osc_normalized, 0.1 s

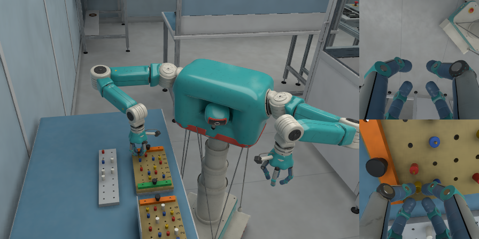R 351 -256 63, -1 0 -100, 96 -28 -1, 16, tips 0 -15 123, 14 0 124, 0 14 123, -16 0 124. L 418 353 243, 1 0 -100, 0 -100 0, 32, tips 0 22 123, 22 0 123, 0 -23 124, -23 0 123. Base. Camera 1323 415 1045, -74 -36 -56, -46 89 4

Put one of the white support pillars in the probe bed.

[0.070, -0.083, 0.025, 0.000, 0.000, 0.000, 0.65, 0.000, 0.000, 0.000, 0.000, 0.000, 0.000, 0.000, 0.000, 0.000, 0.000, 0.000, 0.000, 0.000, 0.000, 0.000, 0.000, 0.000, 0.000, 0.49, 0.000, 0.000, 0.000, 0.000, 0.000, 0.000, 0.000, 0.000, 0.000, 0.000, 0.000, 0.000, 0.000, 0.000, 0.000]
